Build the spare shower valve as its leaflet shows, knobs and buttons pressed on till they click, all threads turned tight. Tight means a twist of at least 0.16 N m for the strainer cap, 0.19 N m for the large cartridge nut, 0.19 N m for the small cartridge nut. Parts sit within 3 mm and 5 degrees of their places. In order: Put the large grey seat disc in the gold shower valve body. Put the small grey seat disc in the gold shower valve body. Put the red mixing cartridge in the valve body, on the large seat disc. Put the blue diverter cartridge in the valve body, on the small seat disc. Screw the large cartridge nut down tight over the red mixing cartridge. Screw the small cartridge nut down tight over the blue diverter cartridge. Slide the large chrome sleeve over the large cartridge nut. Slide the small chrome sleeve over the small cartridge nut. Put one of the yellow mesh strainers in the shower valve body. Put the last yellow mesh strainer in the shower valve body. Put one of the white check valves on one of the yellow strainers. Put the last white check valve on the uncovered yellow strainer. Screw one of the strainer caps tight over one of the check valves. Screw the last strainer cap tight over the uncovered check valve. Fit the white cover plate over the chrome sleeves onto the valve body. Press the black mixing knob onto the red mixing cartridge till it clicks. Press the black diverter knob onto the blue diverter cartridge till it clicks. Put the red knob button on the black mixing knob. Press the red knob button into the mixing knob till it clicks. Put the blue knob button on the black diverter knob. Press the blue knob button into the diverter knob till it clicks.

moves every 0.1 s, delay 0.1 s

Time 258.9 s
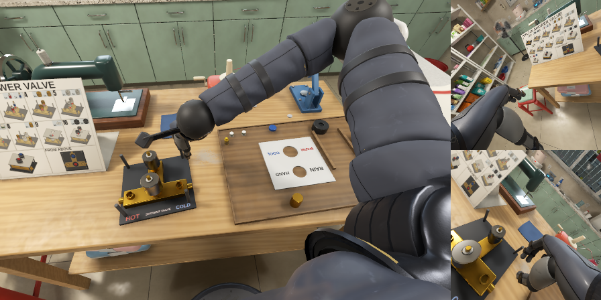C550 R473620347500600500451500587026t515527624i523567626m506567625r490540566l479539559e555539346 L370575227500600500565500424096t515512623i521394624m504394625r487393622l472396602e395584154 E470550

R537504496500482500500
R540505495500482500500e561517481
R543505495500482500500e566525474
R546505495500482500500e565525466
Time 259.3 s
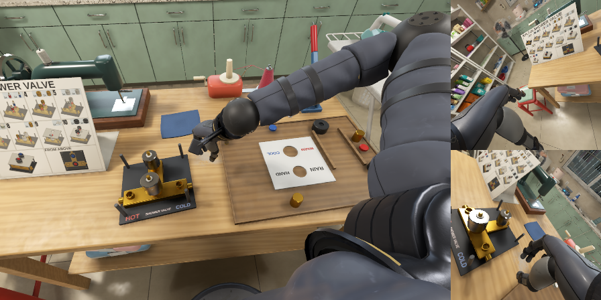C550 R490621346500600500429500571026t515527624i523567626m506567625r490540566l479539559e580543340 L370575227500600500565500424096t515512623i521394624m504394625r487393622l472396602e394584154 E470550

R549505495499481500500e562524457
R552506494499481499500e560523449
R554506494500482499500
R554506494500482500500
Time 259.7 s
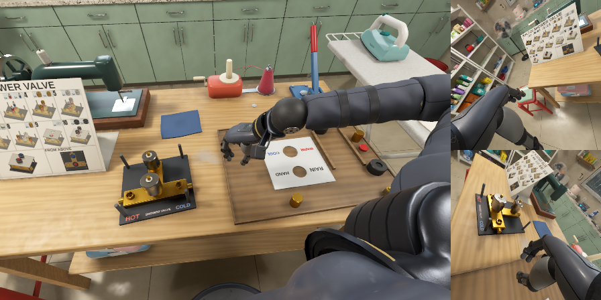C550 R512624343500600500413500549026t515527624i523567626m506567625r490540566l479539559e607555322 L370575227500600500565499424096t515512623i521394624m504394625r487393622l472396602e395584154 E470550

R554506495500482500500
R554506495500484500500
R555507494500489500500
R555507494
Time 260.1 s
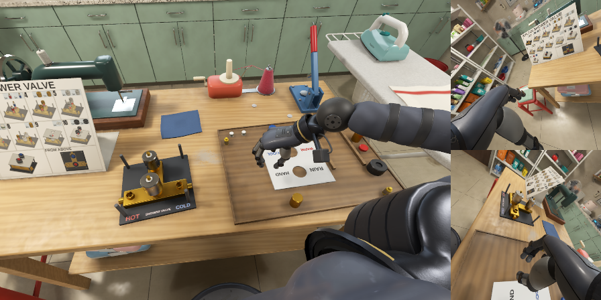C550 R532626341499600500404499529026t515527624i523567626m506567625r490540566l479539559e623563297 L370575227500600500565500424096t515512623i521394624m504394625r487393622l472396602e394584154 E470550

R555506494500501499500e511512447
R555506494500506499500e507511447
R554506494500508499500e503509451
R554507495499509499500e500507457
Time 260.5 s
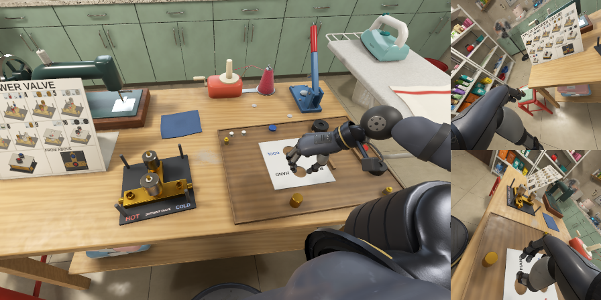C550 R559629338499600501405499531026t515527624i523567626m506567625r490540566l479539559e629568273 L370575227500600500565500424096t515512623i521394624m504394625r487393622l472396602e394584154 E470550

R554507495499509499500e498506461
R555506495500511499500e496504464
R555506494500513499500e495503467
R554506494499514500500e495502472
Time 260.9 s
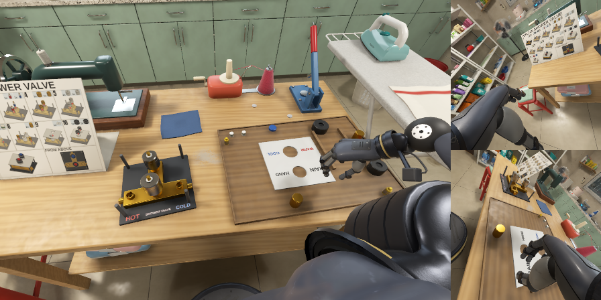C550 R583632336500600501411499545026t515527624i523567626m506567625r490540566l479539559e628571254 L370575227500600500565500424096t515512623i521394624m504394625r487393622l472396602e395584154 E470550

R554506494499514500500e495502477
R555506494500514499500e495502482
R553506494500514499500e495504485
R548506495500515500500
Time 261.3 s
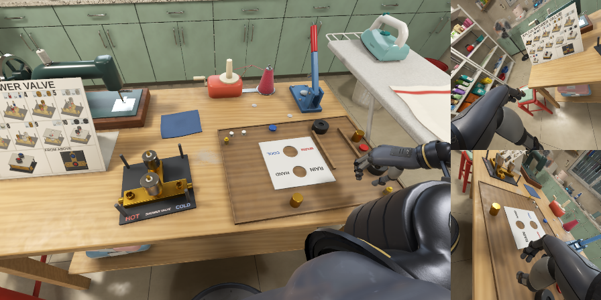C550 R607634333500600500422500563026t515527624i523567626m506567625r490540566l479539559e625572244 L370575227500600500565500424096t515512623i521394624m504394625r487393622l472396602e394584154 E470550

R542505496500517500500
R531503497500518499500e498492490
R520502498500517499500e500484492
R510501499500511499500e501486496
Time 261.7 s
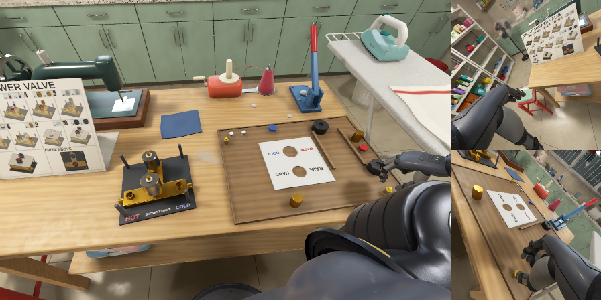C550 R623636331499600500441499581026t515527624i523567626m506567625r490540566l479539559e624572239 L370575227500600500565500424096t515512623i521394624m504394625r487393622l472396602e394584154 E470550

hold
R500500500
R500500500
hold
hold
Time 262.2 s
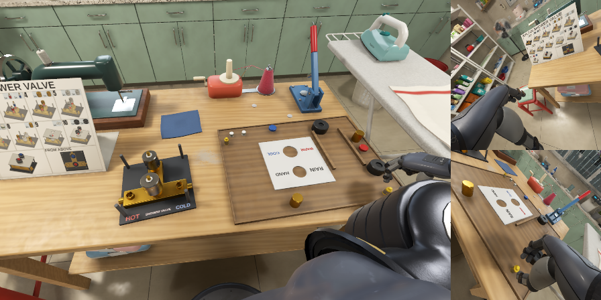C550 R625637331500600500446500584026t515527624i523567626m506567625r490540566l479539559e624568238 L370575227500600500565500424096t515512623i521394624m504394625r487393622l472396602e394584154 E470550

R500505500
R500511500e502496504
R500514500e503493506
R500515499e502498505
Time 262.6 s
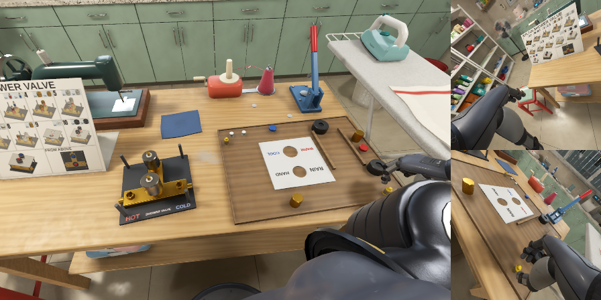C550 R625640331500600500446500584026t515527624i523567626m506567625r490540566l479539559e624568239 L370575227500600500565500424096t515512623i521394624m504394625r487393622l472396602e395584154 E470550

R500512499e501502504
R500508500e501499503
hold
R500501500
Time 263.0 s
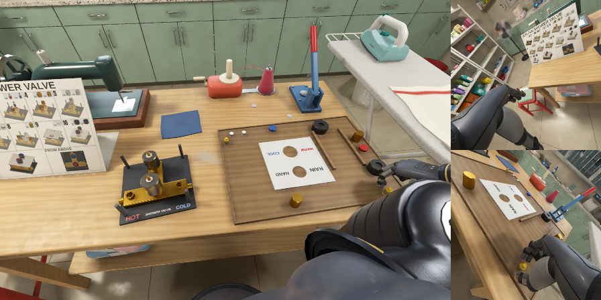C550 R625644331500600500446500584026t515527624i523567626m506567625r490540566l479539559e625567240 L370575227500600500565500424096t515512623i521394624m504394625r487393622l472396602e395584154 E470550

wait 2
R500501500t500506500i500494500m500495500
hold
R500501500i500494500m500495500
Rt500504500i500494500m500495500
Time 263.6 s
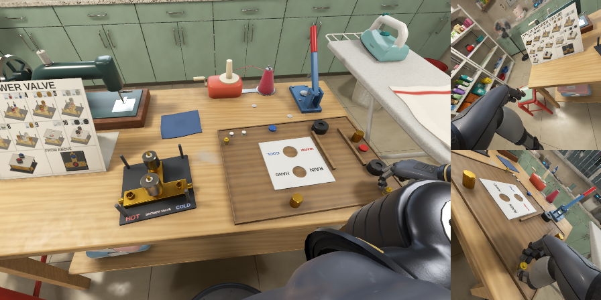C550 R625645331500600500446500584016t515531624i523562626m506563625r490540566l479539559e625567241 L370575227500600500565500424096t515512623i521394624m504394625r487393622l472396602e395584154 E470550

Rt500504500i500494500m500495500
Rt500504500i500493500m500495500
Rt500501499i500497499m500499499
Rt500506498i499497498m500498498r500500499
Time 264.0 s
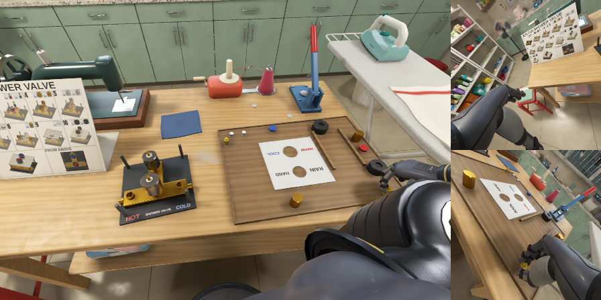C550 R625645331500600500446500584010t515533625i524556627m506559626r490540566l479539559e625568241 L370575227500600500565500424096t515512623i521394624m504394625r487393622l472396602e395584154 E470550

Rt501511497i499496498m500496498r500500497l500500498
Rt501513496i499495498m500495498
Ri499494498r500500497l501500497
Rm499494498r500500497
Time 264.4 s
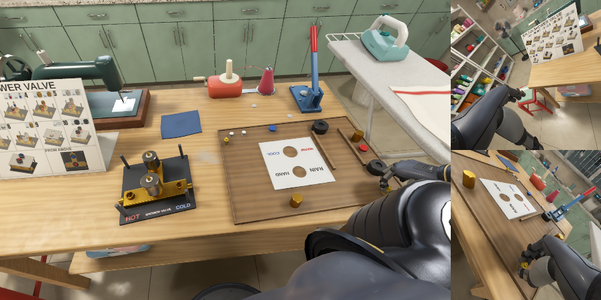C550 R625645331500600500446500584008t515535624i524556626m506559625r490540563l479539557e625568241 L370575227500600500565500424096t515512623i521394624m504394625r487393622l472396602e395584154 E470550

R500498500500499500500r500500497l501501498
R499491500500494500500i498493498r500500497l500500498
R496484500500488500500
R480480500500485500500r500501497l500500498
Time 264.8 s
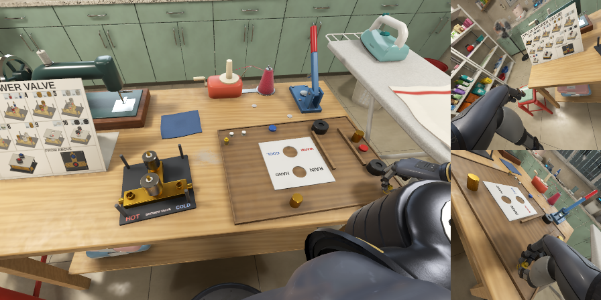C550 R625642331500600500441500581007t515535624i524555626m505559626r490540560l479540554e625567241 L370575227500600500565500424096t515512623i521394624m504394625r487393622l472396602e395584154 E470550

R461480499499484500500
R450485498499484500500
R447490498500485500500r500501498l500501498
R447492499500485501500
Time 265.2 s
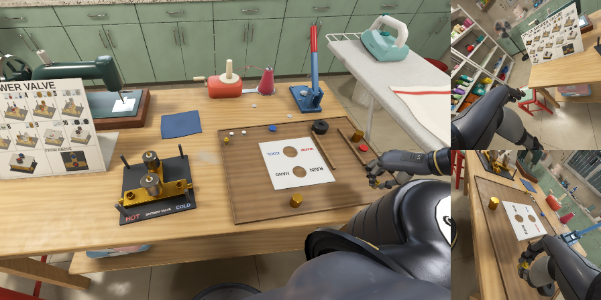C550 R608635330501600500424501565007t515535624i524555626m505559625r490541558l479540553e626563242 L370575227500600500565500424096t515512623i521394624m504394625r487393622l472396602e395584154 E470550

R447492499500485501500
R447493499500485500500r499502499l500501499
R446493498500485500500
R446492498500485501500
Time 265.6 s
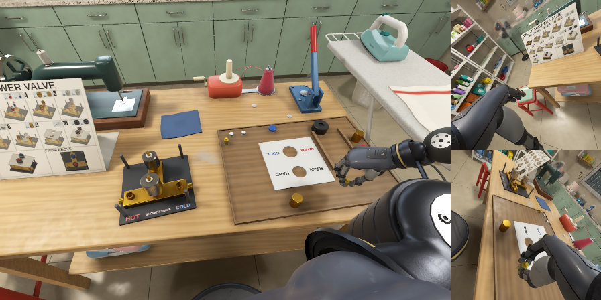C550 R584632330501600500411501546007t515535624i524555626m505559625r490543556l478541551e628560248 L370575227500600500565500424096t515512623i521394624m504394625r487393622l472396602e395584154 E470550

R447492498500485501500e504500531
R447493499500485501500e503502537
R447493499500485500500e501501544
R447492499500485500500e498499550
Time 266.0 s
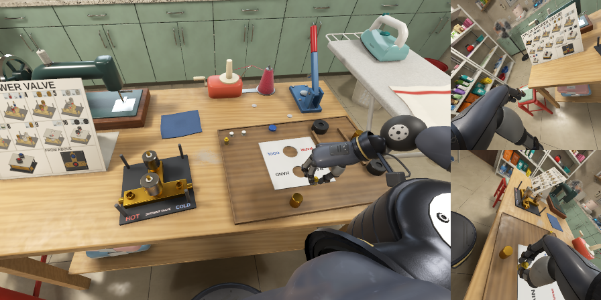C550 R561628329500600500403500524007t515535624i524555626m505559625r490543556l478542551e630559262 L370575227500600500565500424096t515512623i521394624m504394625r487393622l472396602e394584154 E470550

R447492498500486501500e494501552
R447492498500491501500
R446492499
R446493498
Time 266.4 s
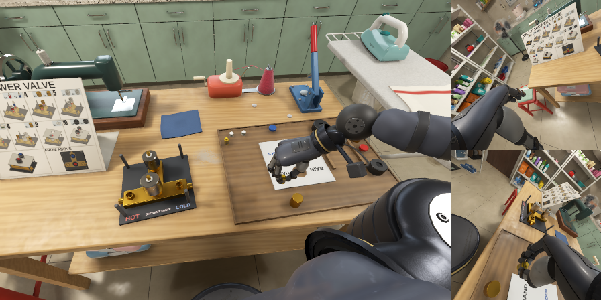C550 R540625328500600500400500508007t515535624i524555626m505559625r490543556l478542551e627559285 L370575227500600500565500424096t515512623i521394624m504394625r487393622l472396602e394584154 E470550

R447493498
R447492498
R446492499
R446492499500502500500e457497555
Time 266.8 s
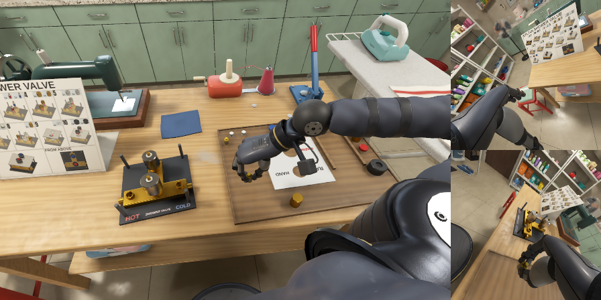C550 R514622327500600500400500507007t515535624i524555626m505558625r490543556l478542551e617558310 L370575227500600500565500424096t515512623i521394624m504394625r487393622l472396602e394584154 E470550

R447492499500504500500e453495550
R447492498500509501500e449496545
R447493498500513501500
R447492498501515500500
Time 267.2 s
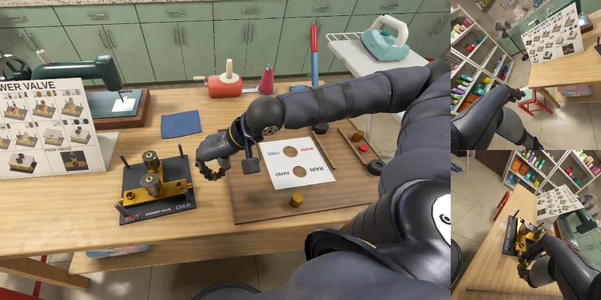C550 R490618327500600500401500516007t515535624i524555626m505558625r490543556l478542551e596557332 L370575227500600500565500424096t515512623i521394624m504394625r487393622l472396602e395584154 E470550

R447492498500516500500
R446493498500516501500
R446493499501516501500e434499517
R447495498501516500500e433497512
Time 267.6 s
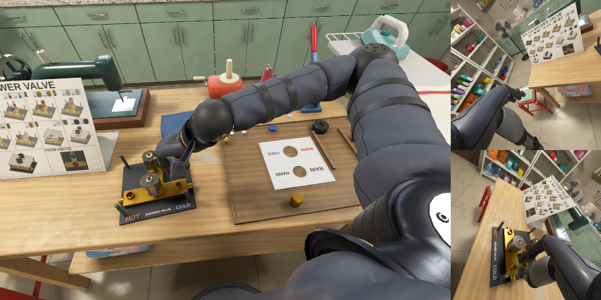C550 R467615326500600500408500539007t515535624i524555626m505558625r490543556l478542551e569557345 L370575227500600500565500424096t515512623i521394624m504394625r487393622l472396602e395584154 E470550

R447498498500516500500e434501504
R448504498500515500500e437507499
R450511498500515501500e441511494
R459520499501516501500e449513491
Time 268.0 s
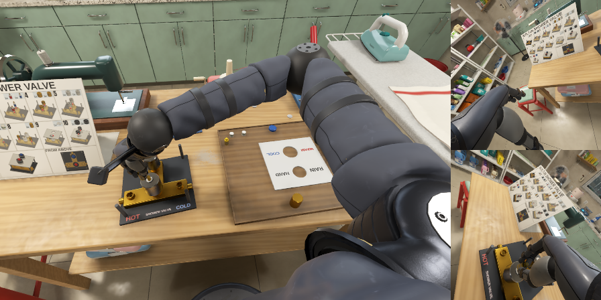C550 R444616325501600499419501559007t515535624i524555626m505558625r490543556l478542551e540558348 L370575227500600500565500424096t515512623i521394624m504394625r487393622l472396602e395584154 E470550

R470526499501516500500
R480523500500515500500t500510497m501493497
R488516500500514500500
R495508500501509501500
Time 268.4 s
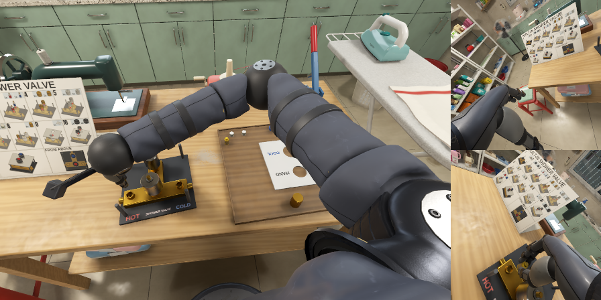C550 R432625325500600499435501576007t515535624i524555626m506558625r490543556l478542551e521564343 L370575227500600500565500424096t515512623i521394624m504394625r487393622l472396602e395584154 E470550

hold
hold
hold
hold
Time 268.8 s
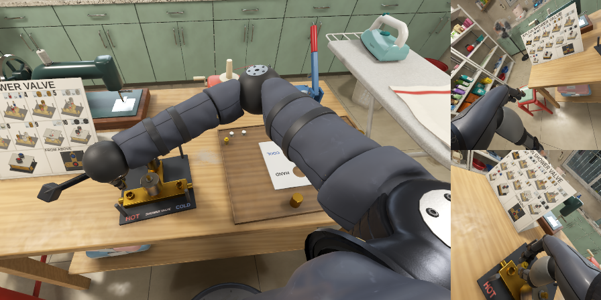C550 R431626325499600500439500579007t515535624i524555626m507558625r490543556l478542551e518566342 L370575227500600500565500424096t515512623i521394624m504394625r487393622l472396602e394584154 E470550

hold
R500517500
R501532500
R501529499e498513497
R500517500e498506498
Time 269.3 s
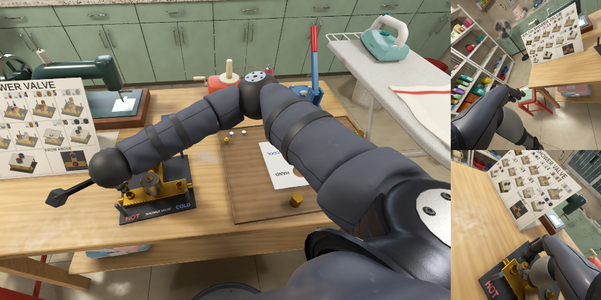C550 R431633325500600500439500579007t515535624i524555626m507558625r490543556l478542551e518570342 L370575227500600500565500424096t515512623i521394624m504394625r487393622l472396602e394584154 E470550

R500509500500500500500
R501505500
R501502500
hold
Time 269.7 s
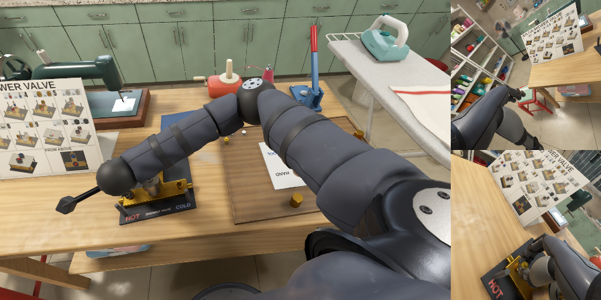C550 R431638325500600500439500579007t515535624i524555626m507558625r490543556l478542551e517573341 L370575227500600500565500424096t515512623i521394624m504394625r487393622l472396602e395584154 E470550

hold
hold
R500501500t501505499i499497499m500497499
Rt500499500i500499500m500499500
R500501500t500499500i500502500m500502500
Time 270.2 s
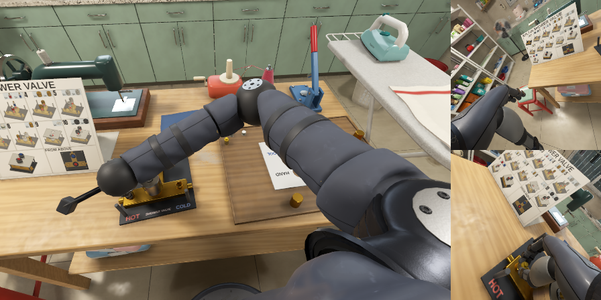C550 R431639325500600500439500579008t515534624i524555626m507558625r490543556l478542551e517573341 L370575227500600500565500424096t515512623i521394624m504394625r487393622l472396602e395584154 E470550

Rt500498500i500503500m500503500
Rt500497500i500504500m500505500
Rt500495500i500509500m500507501r500499502l500499501
Rt500497500m500505500r501496504l501498505
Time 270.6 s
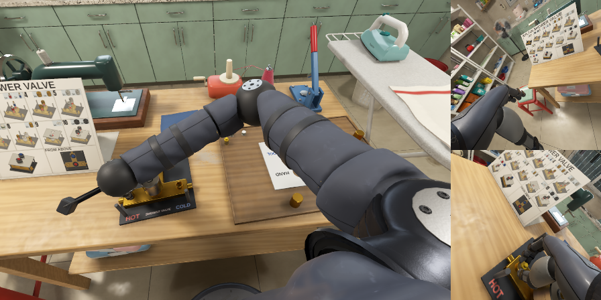C550 R431639325500600500439500579013t515531625i524558626m507560625r490543556l478542551e517573341 L370575227500600500565500424096t515512623i521394624m504394625r487393622l472396602e395584154 E470550

Rm500502500r500499505l500499504
Ri500501500r500499503l501498504
Rr500501505l501499504
R500498500t500498500i500502500m500502500l501499504
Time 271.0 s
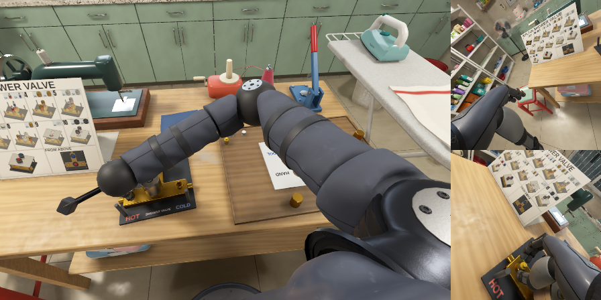C550 R431639325500600500439500579023t515528625i524566626m507566625r490541560l478540555e517573341 L370575227500600500565500424096t515512623i521394624m504394625r487393622l472396602e395584154 E470550

R500489500
R501479501r500500502
R501473501500502500500l500500501
R503471502500504500500r500499501
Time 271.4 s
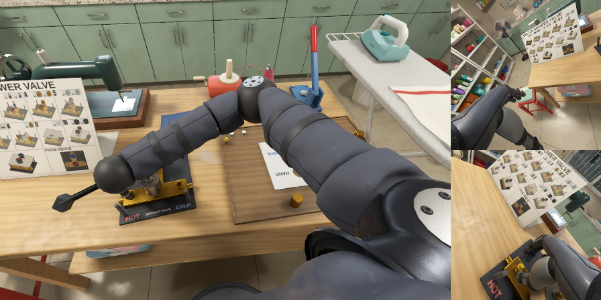C550 R431635325500600500439500579026t515526625i524567626m507567626r490541565l479539559e518571341 L370575227500600500565500424096t515512623i521394624m504394625r487393622l472396602e395584154 E470550

R513469510500505500500e512480507
R526469521500505500500e526477511
R536477530500504499500
R541488534499504499500
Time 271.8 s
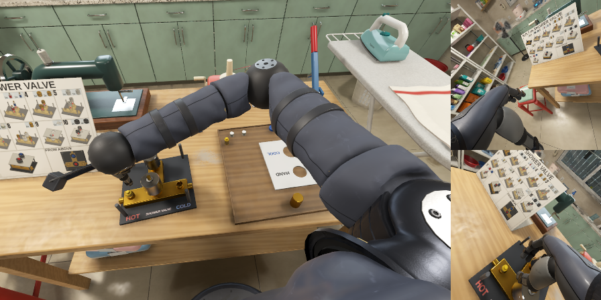C550 R435623328499600500444499583027t515526625i524568626m507568626r490540566l479539560e524563345 L370575227500600500565500424096t515512623i521394624m504394625r487393622l472396602e395584154 E470550

R542496535499505500500
R542501534500505500500e549496505
R542506534500504500500
R542510534500504500500
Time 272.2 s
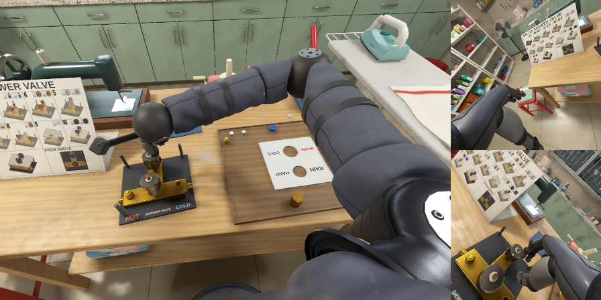C550 R454619344500600500450500587027t515526625i524568626m507568626r490540566l479539560e544560348 L370575227500600500565500424096t515512623i521394624m504394625r487393622l472396602e394584154 E470550

R542515533500505499500
R541517533500505499500e539502494
R540517533500505500500
R540516534500505500500
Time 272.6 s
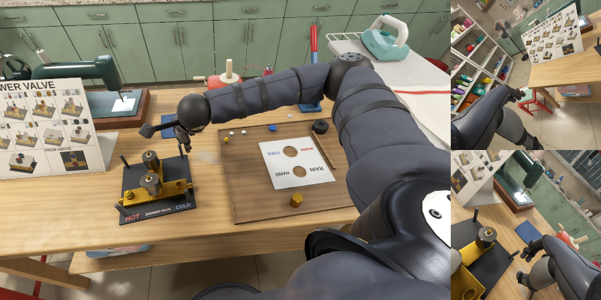C550 R470623357500600500456500590027t515526625i524568626m507568626r490540566l479539560e563562346 L370575227500600500565500424096t515512623i521394624m504394625r487393622l472396602e394584154 E470550

R541517533500504500500
R540517532501504500500
R536515529501505500500e525500490
R531513525500505500500e518499492
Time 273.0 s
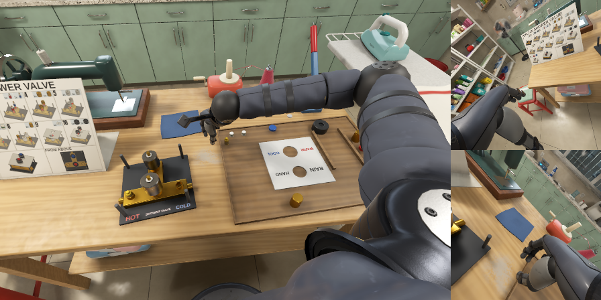C550 R490632373500600500462500593027t515526625i524568626m507568626r490540566l479539560e578564342 L370575227500600500565500424096t515512623i521394624m504394625r487393622l472396602e394584154 E470550

R523509520500505500500e513501494
R516507513500504500500e506500497
R507503506500503500500e502500499
R502500502
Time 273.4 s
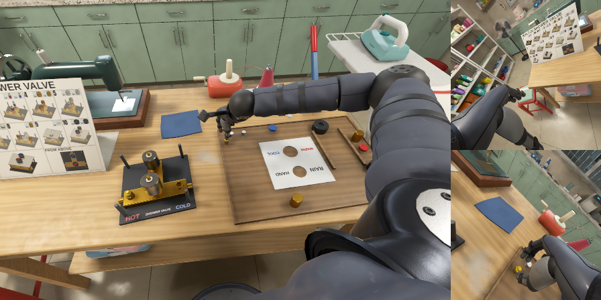C550 R501636382500600500469500595027t515526625i524568626m507568626r490540566l479539560e584564339 L370575227500600500565500424096t515512623i521394624m504394625r487393622l472396602e394584154 E470550

hold
hold
hold
R500505499
R500511499
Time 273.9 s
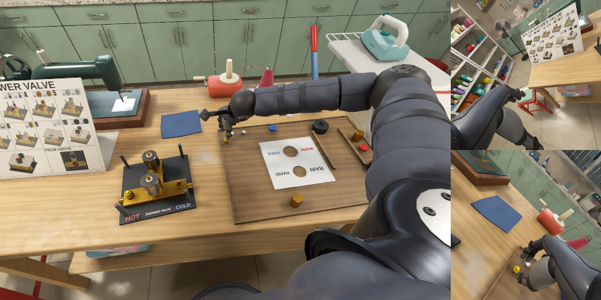C550 R501636383500600500470500595027t515526625i524568626m507568626r490540566l479539560e584564339 L370575227500600500565500424096t515512623i521394624m504394625r487393622l472396602e394584154 E470550

R501514499
R501515500
R500512500
R500508500
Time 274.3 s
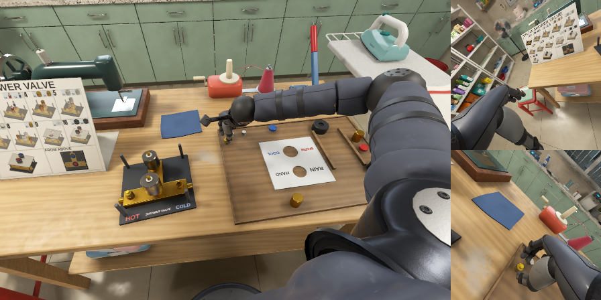C550 R502642382500600500470500595027t515526625i524568626m507568626r490540566l479539560e583567339 L370575227500600500565500424096t515512623i521394624m504394625r487393622l472396602e394584154 E470550

R500504500
hold
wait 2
R500500500t500506500i500493500m499494500
R500501500
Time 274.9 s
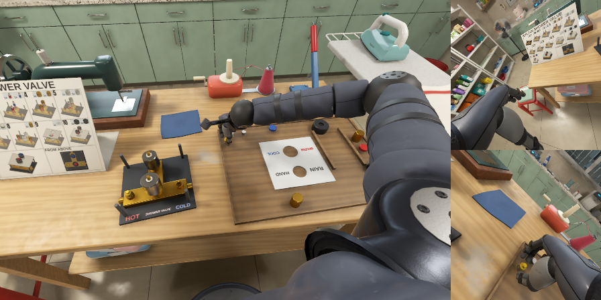C550 R502644382500600500470500595027t515526625i524568626m507568626r490540566l479539560e583568339 L370575227500600500565500424096t515512623i521394624m504394625r487393622l472396602e394584154 E470550

Ri500493500m500494500
Rt500505500i500493500m500494500
Rt500505500i500493500m500494500
Rt500505500i500492499m500494500
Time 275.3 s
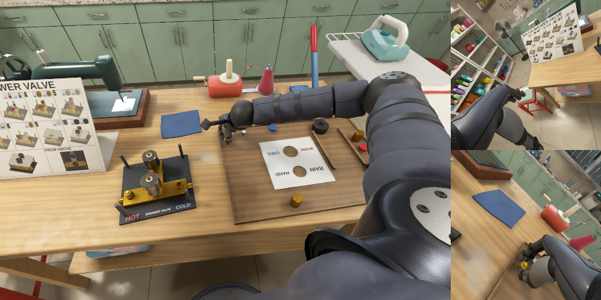C550 R502644382500600500470500595014t515532625i524560626m506561626r490540566l479539560e583568339 L370575227500600500565500424096t515512623i521394624m504394625r487393622l472396602e394584154 E470550

Rt500503499i499496499m500498499
Rt501509497i499496498m500497498r500500499l500501499
Rt501514495i498496498m500496497r500500497l501500497
Ri498495497m500495497l501500497
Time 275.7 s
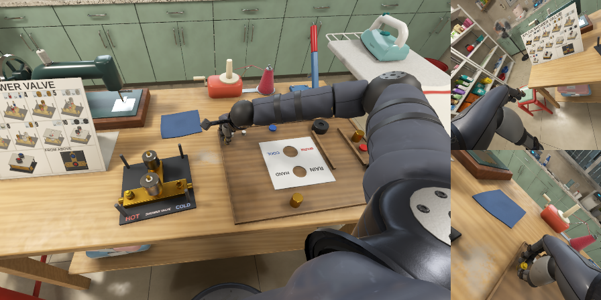C550 R502644382500600500470500595009t515532625i524555626m506557626r490540566l479539560e583568339 L370575227500600500565500424096t515512623i521394624m504394625r487393622l472396602e394584154 E470550

Rt501512496i498494497r500500497l501500497
Rr500500497l501500497
R500499500i499493498r500500497
R500491499r500500497l500500498
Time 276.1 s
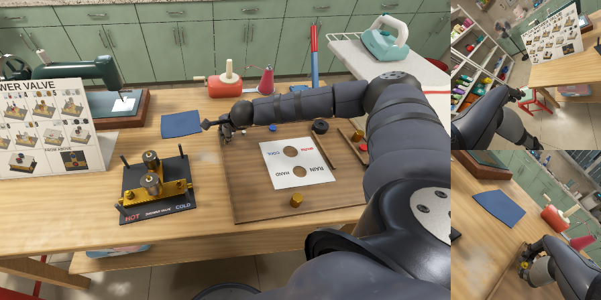C550 R502644382500600500470500595008t515534624i524556625m506558625r490540562l479539556e583568339 L370575227500600500565500424096t515512623i521394624m504394625r487393622l472396602e394584154 E470550

R498483497
R489479486r500501497l500501498
R480480473e492492505
R474485466
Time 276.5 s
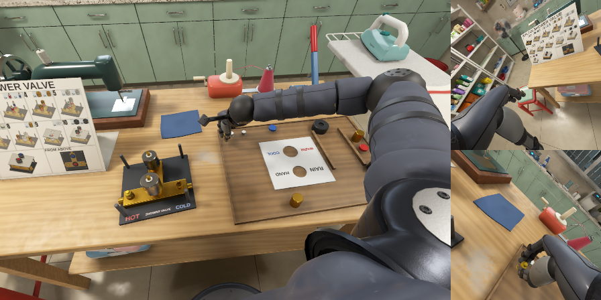C550 R500638380500600500470500596008t515534624i524556626m507558625r491540558l479539553e583566339 L370575227500600500565500424096t515512623i521394624m504394625r487393622l472396602e394584154 E470550

R473489464r499501499l500501499
R472492462
R472492462
R472492463r500502499l500501499e468502509
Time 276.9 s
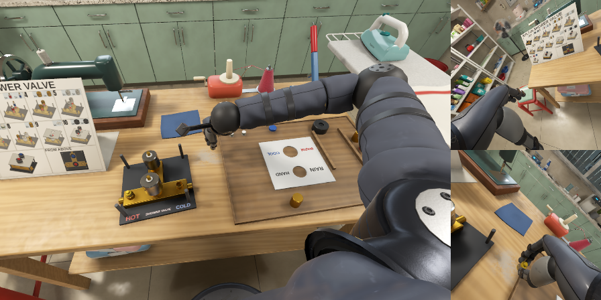C550 R488633364500600500470500596008t515534624i524556626m507558625r490541557l479541552e575566343 L370575227500600500565500424096t515512623i521394624m504394625r487393622l472396602e395584154 E470550

R472492463e466500509
R472492463e465501508
R473493463e463504506
R475493466e463503504
